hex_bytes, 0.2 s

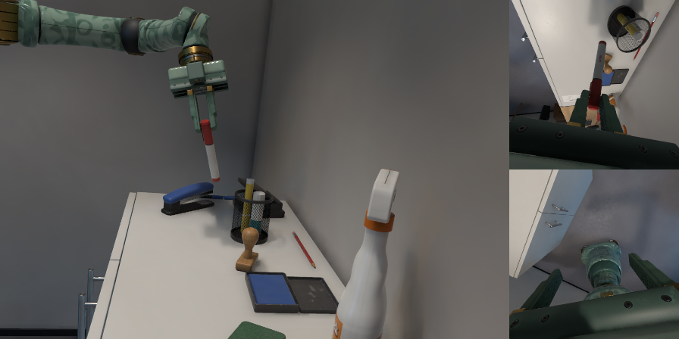R -446 75 712, 0 100 0, -58 0 -81, 110. L -79 152 917, 26 85 -47, 96 -27 5, 19. Camera 394, 3 24 97, 99 -11 0

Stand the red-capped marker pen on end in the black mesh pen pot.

8008008008008008000008B58AC6FF7F26C95BBE88
